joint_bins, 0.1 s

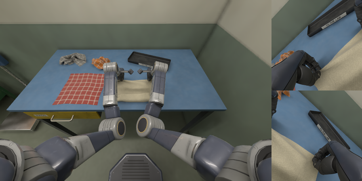R joints -38 51 52 68 -28 -65 -17, 650 -102 899, 2 1 -100, 100 8 2, 0, tips 14 46 122, 21 54 126, 4 52 125, -13 48 122, -28 51 110. L joints -30 45 35 68 -19 -68 -10, 649 105 899, 2 0 -100, -100 9 -2, 0, tips 15 -44 122, 21 -56 125, 4 -53 124, -12 -51 122, -28 -53 110. Torso joints 609. Base. Head 0 52. Camera 109 0 1463, 61 0 -79, 0 -100 0

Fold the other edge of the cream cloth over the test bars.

128 128 128 129 128 127 128 0 128 129 128 128 128 128 128 128 128 128 130 128 128 129 128 128 128 128 129 128 127 128 0 128 128 128 128 128 128 128 128 128 128 128 128 128 128 128 128 128 128 128 128 128
